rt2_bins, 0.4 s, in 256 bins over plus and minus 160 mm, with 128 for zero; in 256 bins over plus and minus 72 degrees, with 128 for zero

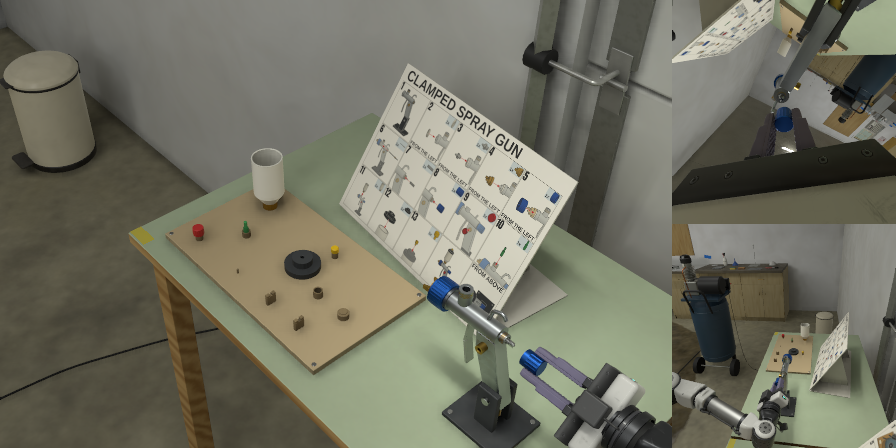R 963 129 175, 27 96 0, -72 20 -67, 23. Base. Camera 228 -56 1030, 63 43 -65, 56 -83 -1

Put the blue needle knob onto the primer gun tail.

0 129 129 127 128 128 128 223 128 128 128
